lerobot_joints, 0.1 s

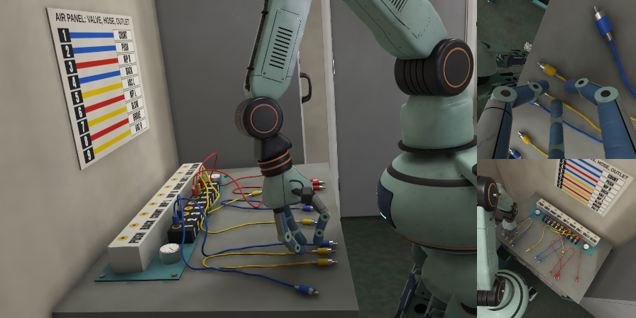R joints -36 36 117 12 37 27, 282 257 896, -27 0 -96, 96 -2 -27, 24, tips 0 -20 147, 17 10 146, -17 10 146. Torso joints 322. Base. Camera 253 1000 1271, 18 -95 -26, -98 -16 -11
{"j1.pos": -35.6, "j2.pos": 35.6, "j3.pos": 117.4, "j4.pos": 11.9, "j5.pos": 37.3, "j6.pos": 26.9, "grip.pos": 17, "thumb_x.pos": 0.0, "thumb_y.pos": -19.8, "thumb_z.pos": 146.5, "index_x.pos": 17.0, "index_y.pos": 10.1, "index_z.pos": 146.1, "middle_x.pos": -17.2, "middle_y.pos": 10.0, "middle_z.pos": 146.3, "t1.pos": 322.1, "forward.pos": 0.0, "left.pos": 0.0, "turn_left.pos": 0.0}

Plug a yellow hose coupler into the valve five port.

{"j1.pos": -37.3, "j2.pos": 36.8, "j3.pos": 118.6, "j4.pos": 13.3, "j5.pos": 34.8, "j6.pos": 27.1, "grip.pos": 17, "thumb_x.pos": 0.0, "thumb_y.pos": -19.7, "thumb_z.pos": 146.4, "index_x.pos": 17.1, "index_y.pos": 10.2, "index_z.pos": 145.7, "middle_x.pos": -17.1, "middle_y.pos": 9.8, "middle_z.pos": 145.9, "t1.pos": 322.0, "forward.pos": 0.0, "left.pos": 0.0, "turn_left.pos": 0.0}
